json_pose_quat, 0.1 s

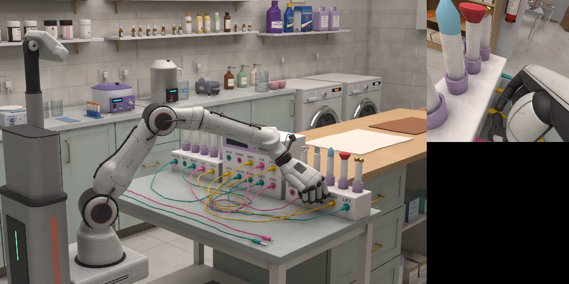R 736 -390 42, 39 1 -92, -1 -100 -2, 0, tips 24 53 155, 26 79 157, 9 64 89, -14 61 80, -31 59 72. Base. Camera -1011 -1597 746, 69 69 -22, 70 -71 0
{"arm": {"position": [0.736, -0.390, 0.042], "rotation": [0.008, -0.980, 0.006, -0.201], "gripper": 0.000, "thumb": [0.024, 0.053, 0.155], "index": [0.026, 0.079, 0.157], "middle": [0.009, 0.064, 0.089], "ring": [-0.014, 0.061, 0.080], "little": [-0.031, 0.059, 0.072]}, "base": [0.000, 0.000, 0.000]}

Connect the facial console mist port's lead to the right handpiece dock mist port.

{"arm": {"position": [0.734, -0.391, 0.042], "thumb": [0.023, 0.053, 0.155], "index": [0.026, 0.080, 0.157], "ring": [-0.014, 0.061, 0.079], "little": [-0.031, 0.059, 0.073]}}
